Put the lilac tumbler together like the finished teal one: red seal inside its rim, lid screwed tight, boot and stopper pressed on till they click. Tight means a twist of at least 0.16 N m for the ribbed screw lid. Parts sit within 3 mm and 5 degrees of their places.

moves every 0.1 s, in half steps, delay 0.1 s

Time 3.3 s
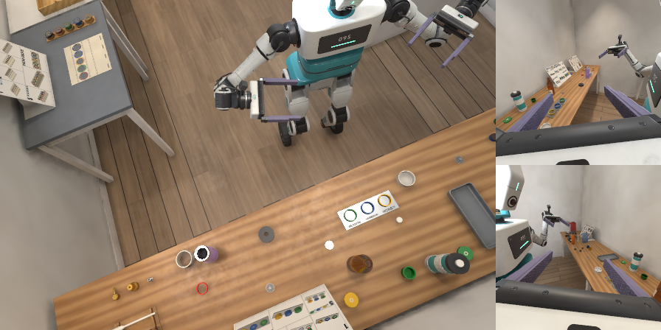C569 R516739389597524500497512401128e438776440 L630740424432530434429493570128e682789497

R521568419502518527500 L485584424525494473500
R518566420501518526500 L478584431525496473500
R516562426502518524500 L473578444522496476500
R515556432501516522500 L471570455521496477500e528438473
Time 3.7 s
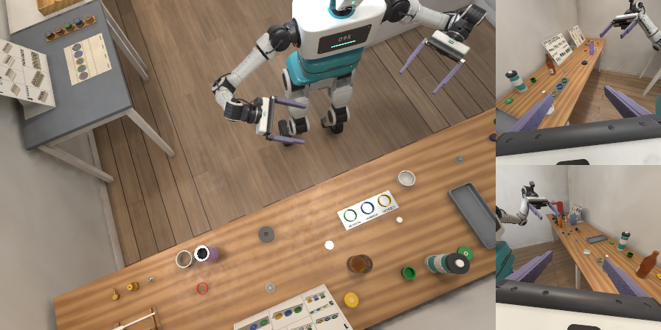C569 R519752374591540491484512402128e438772436 L626756411440552439426494567128e688778498

R517554433501516522500 L469568458521496477500e506476424
R518560427503516523500 L460570457522494476500e483510385
R519564422503518525500 L451572457522496476500e473510379
R517566421503518525500 L452570460522496476500e466500386
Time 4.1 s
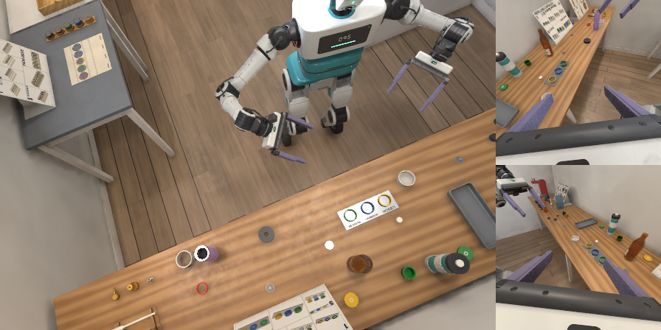C569 R523764358582555482472511405128e442770429 L618772402453571448423497564128e690771483

R519566422502518527500 L461564465521496477500e460500399
R520566421502518527500 L470548473517498483500
R520564421501518526500 L481530481511498490500
R519562425501518526500 L492512493503498495500
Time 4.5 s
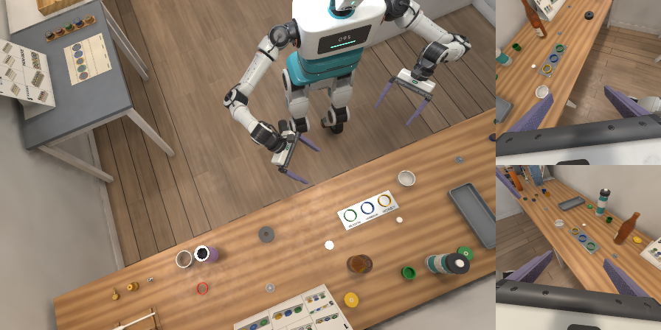C569 R526779341566571475458507409128e452769418 L610784395466584458422499563128e681771462

R516552438501516522500
R512538453501512517500
R507524469500508512500
R504510486
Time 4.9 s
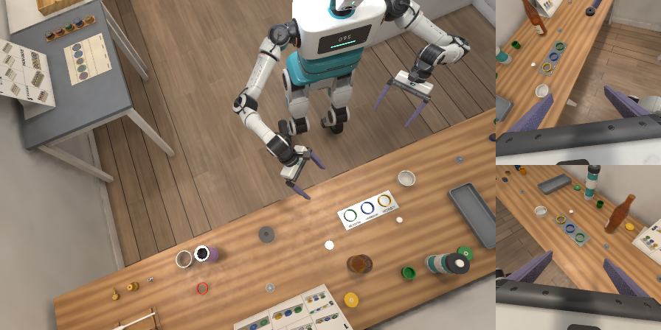C569 R529789329552580470449501414128e462767410 L609785394467585458422500562128e680771459

R502502497
hold
hold
B500500499
B500500494
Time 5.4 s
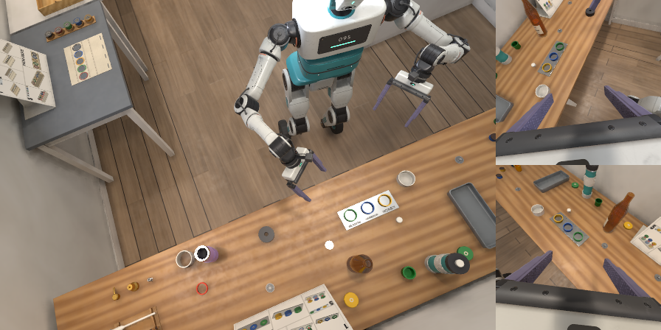C569 R529790328551581469448500414128e463767409 L609785394467585458422500562128e680772459

B500500485
B500500476
R497500501 L498500499 B500500468
L498500499 B500500460
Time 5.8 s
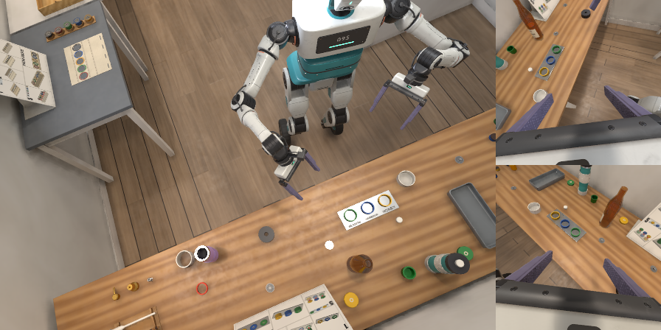C569 R520790330549580467444500417128e460767413 L604785392465585460425500566128e678772454

B500500453
L498500499 B500500446
L498500499500502500500 B500500439
R497500501 B500500433
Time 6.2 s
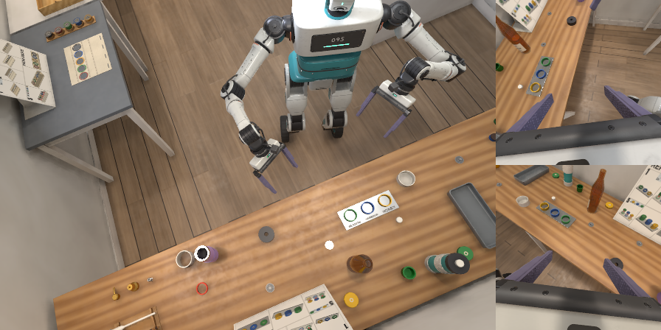C569 R491790339542580458430500428128e445767433 L584785385458585467438500579128e668772432

B500500429
B500500425
B500500422
B500500420
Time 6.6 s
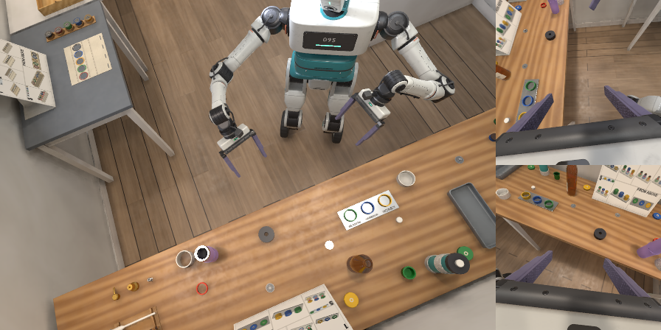C569 R461790355534580451417500444128e436767453 L561785382452585476455500589128e655772415

B500500419
B500500418
L499498502 B500500419
B500500421
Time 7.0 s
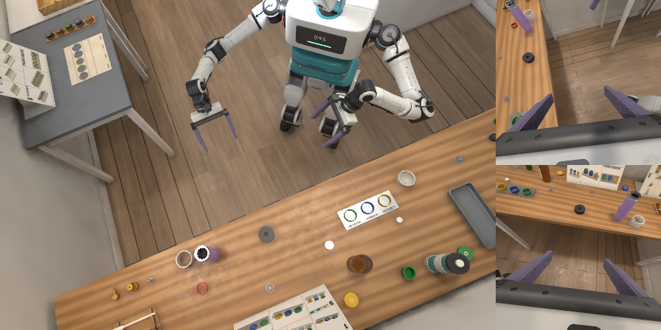C569 R425790387519580444405500468128e428767492 L529785385448585490482500598128e625772388

L500500500 B500500423
B500500426
B500500431
B500500436
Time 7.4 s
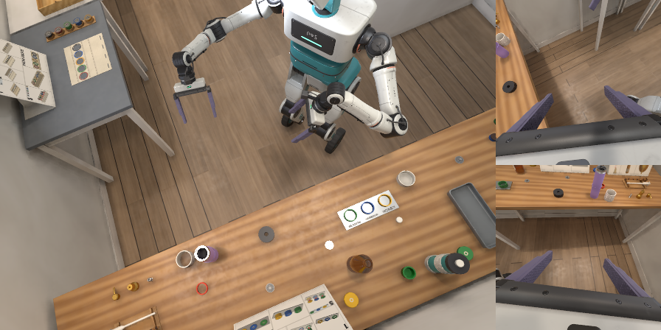C569 R405790415507580441401500488128e429767514 L507785393447585501502500600128e605772378

B500500442
B500500449
R501500498 B500500456
L503500499 B500500463
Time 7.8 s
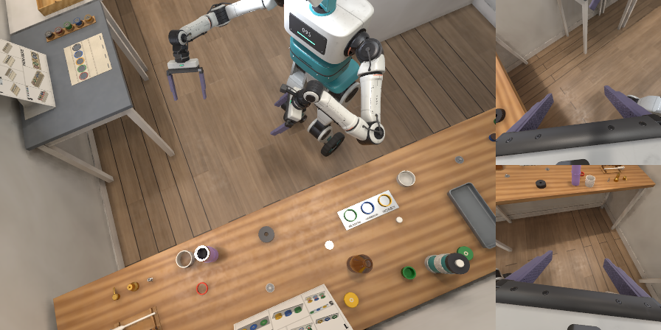C569 R394790442497580440400500505128e434767537 L490785403448585510518500598128e583772371

R501500498 B500500471
R501500498 L501500498 B500500480
B500500489
R500500496 L501500498500498500500 B501500496
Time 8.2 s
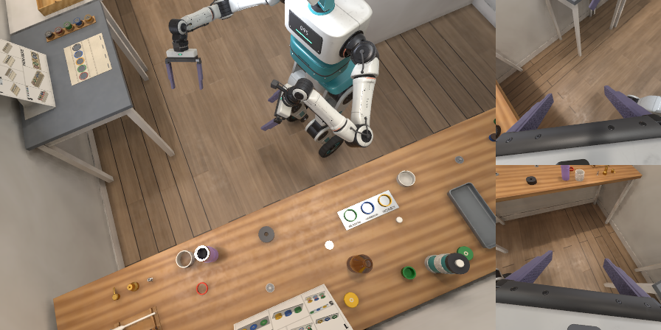C569 R390790455492580441401500513128e438767548 L483785408449585514526500596128e571772369

B508500500
B518500501
B528500500
B537500499
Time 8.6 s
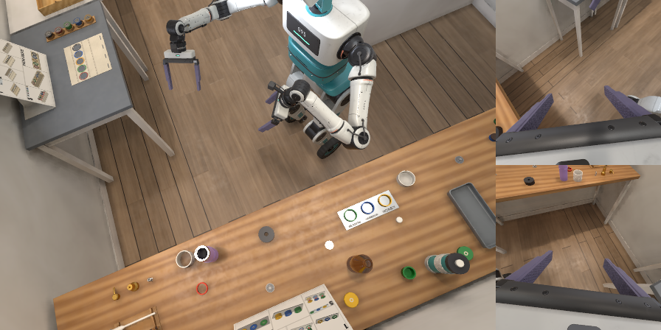C569 R386790452492580441401500513128e435767546 L479785405448585513525501597128e568771367

B546500500
B553500500
R498502499 B559500500
B563500500
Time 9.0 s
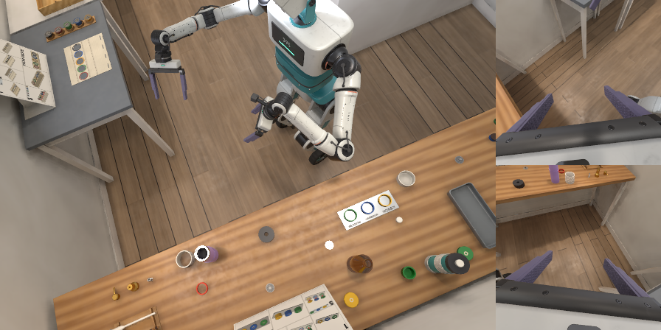C569 R369790440492580441401500513128e419767535 L462785393448585513526500597128e552771356

B566500500
B568500500
B567500500
B565500500
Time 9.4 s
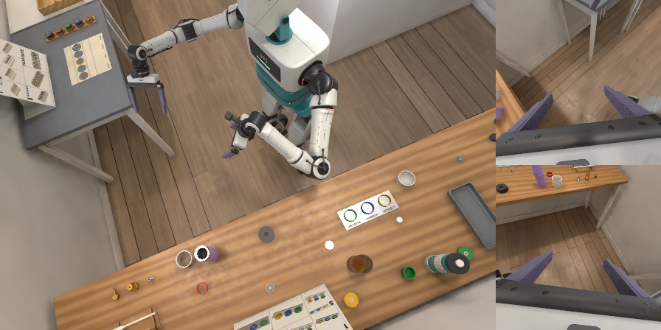C569 R345790423492580441401500513128e396767518 L438785377449585513526500597128e528771340

B561500500
B556500500
B549500500
B542500500
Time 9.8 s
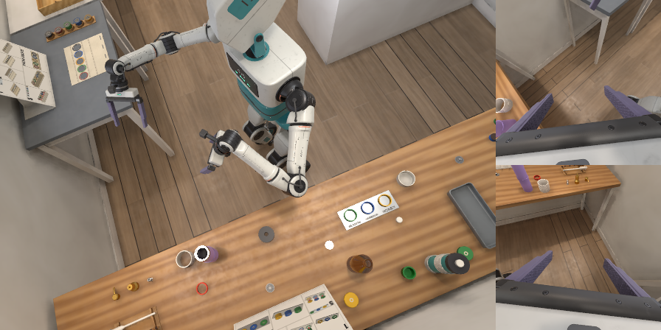C569 R323790408492581441401500513128e374767503 L416785361449585513526500597128e506771324

B533500500
B524500500
B513500500
B505500501
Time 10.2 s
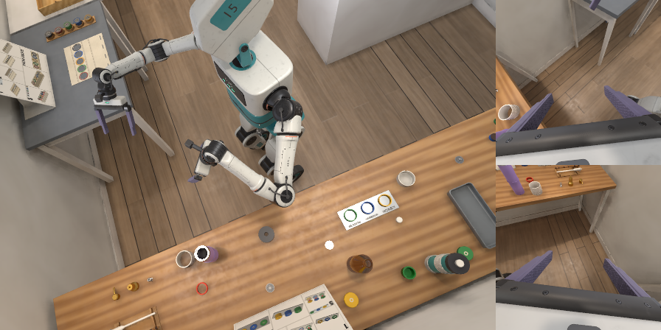C569 R312790401492581441401500513128e361767494 L405785354449585514526500597128e494771316

B503500507
B506500516
B510500526
R499502497 L499502497 B515500536
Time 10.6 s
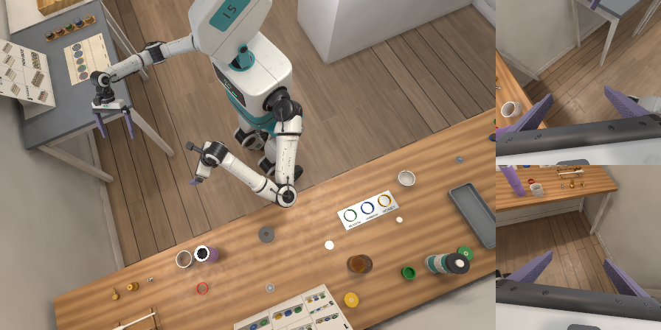C569 R312790394494580441400500510128e358767490 L407785351448585512522500597128e495771315

R502500497 L501500498 B519501545
L501500498 B522501552
B524501559
B526502566
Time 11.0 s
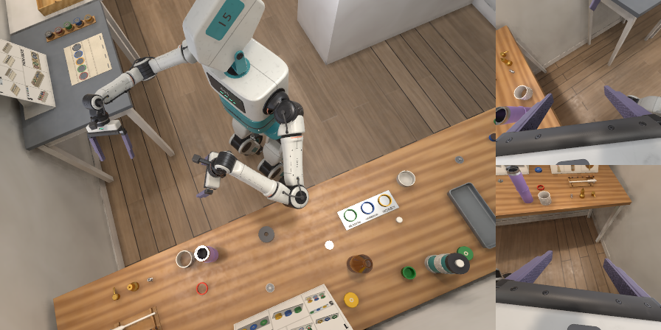C569 R316790361504580441400500493128e344767461 L416785333447585503506500600128e510771313

B528502571
R502500497 B530502575
L501500498 B531502578
B532502580
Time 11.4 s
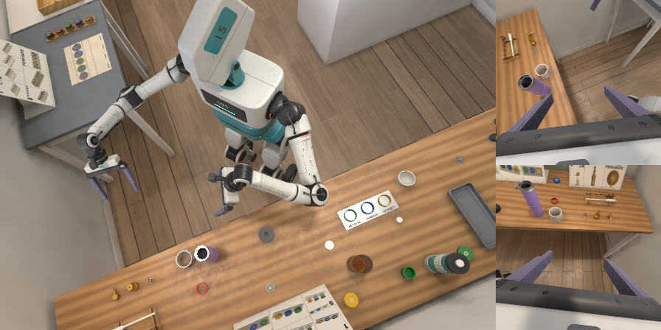C569 R327790323516580443404500474128e336767432 L430785316447585492486500599128e524771314

L503500499 B532502580
B532503580
B531503578
B530502575
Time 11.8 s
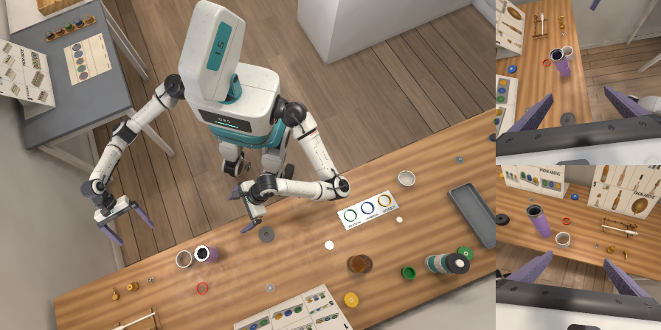C569 R350790280529581448413500451128e332767388 L452785298451585480463500593128e544771319

B528502571
B526501566
B524501559
R497500501 L499500502 B521501552
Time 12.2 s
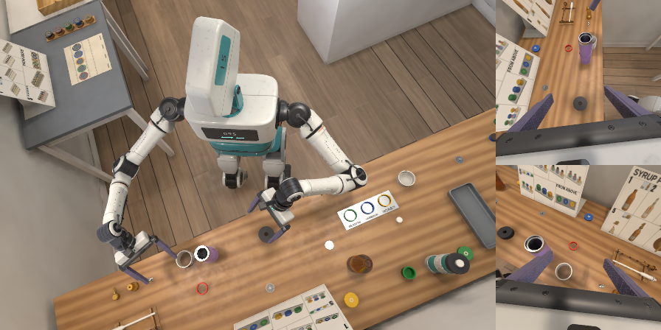C569 R378790248539581456425500434128e338767350 L474785288456585470444500583128e560771328

R497500501 L497500501 B518501544
B514500535
R499498502 B510500526
B506500517
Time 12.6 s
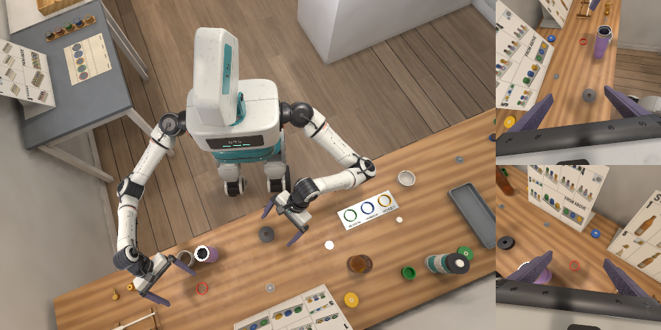C569 R398790233544581461434500425128e346767326 L488785284460585465434500575128e569771335

R496498502 L497500501 B503500507
hold
hold
hold
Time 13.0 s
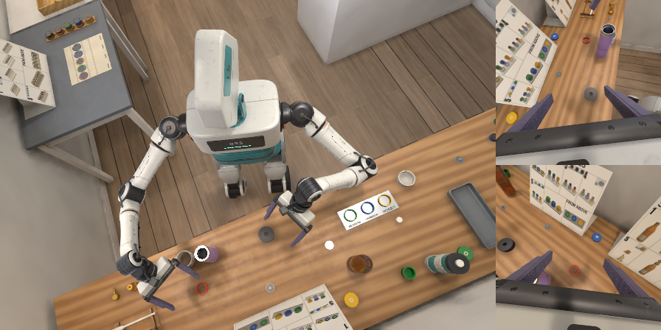C569 R400790231545581462435500424128e348767321 L490785283461585464433500574128e570771336

hold
hold
hold
R501522498500500500460
R502548497500500500460
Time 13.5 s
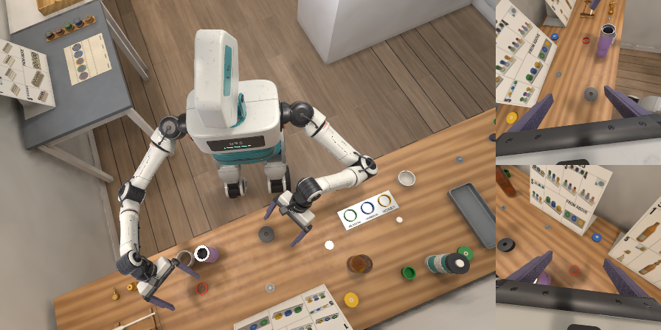C569 R400790231545580462435500424128e348767321 L490785283461585464433500574128e570771336

R501576494500500500460
R501594491500500500466
R502606492500498500500
R505608496
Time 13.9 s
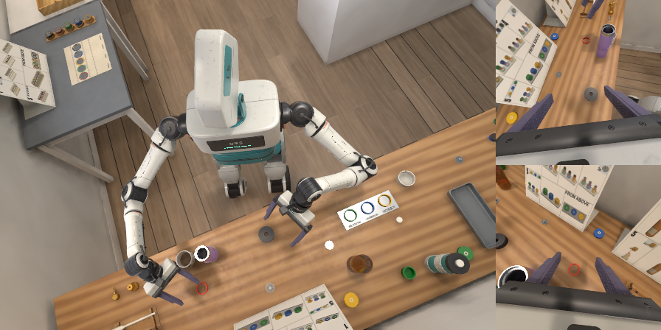C569 R401808229545581462436500424084e349775324 L490785283461585464433500574128e570771336

R506604501
R509596505
R506574506
R501550503
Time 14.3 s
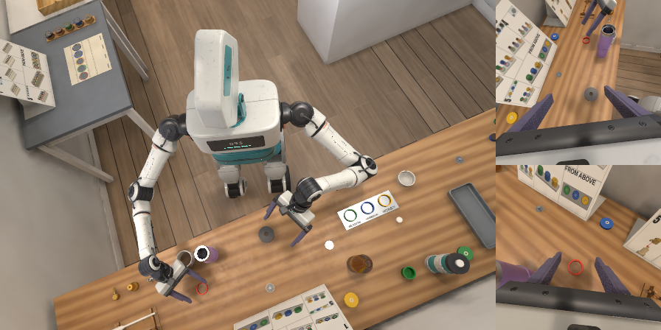C569 R402828229546581462436500423084e351781327 L490785283461585464433500574128e570771336

R500524500
R500510500
hold
hold
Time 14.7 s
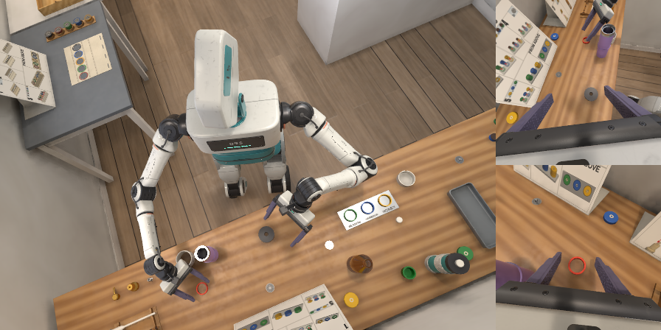C569 R402835230546580462436500423084e352784328 L490785283461585464433500574128e570771336

R500518500
R500536500500500500492
R500542500
R498536499
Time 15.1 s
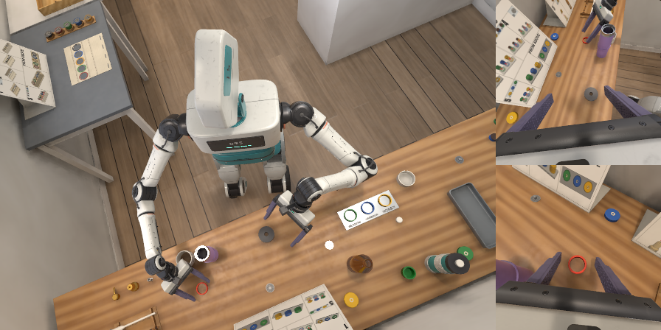C569 R402840230546580462436500423084e353785328 L490785283461585464433500574128e570771336

R500522500
R500508500
hold
R500498500500500500470
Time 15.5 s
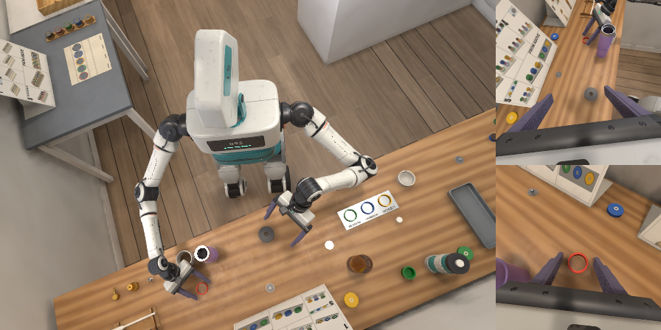C569 R402844230546580462436500423076e354786328 L490785283461585464433500574128e570771336

R500500500
hold
hold
hold
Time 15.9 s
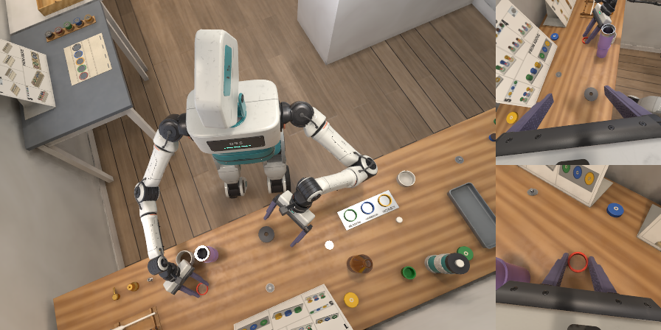C569 R402844230546580462436500423050e354786328 L490785283461585464433500574128e570771336

hold
R500478500
R500450500
R492422502500506500500e479482504
R486404508500514500500
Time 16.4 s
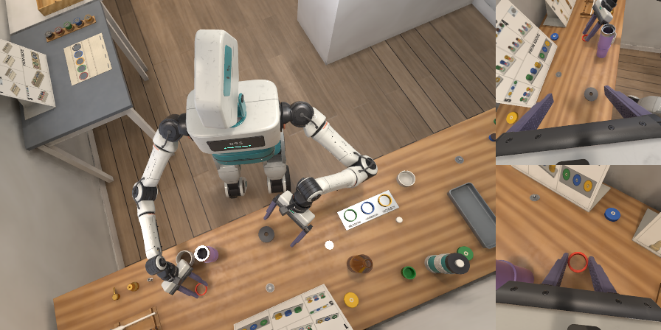C569 R402837230545580462435500424050e353785328 L490785283461585464433500574128e570771336

R486394515500518500500
R492392521501518498500
R502396532501520498500
R510402541500520500500
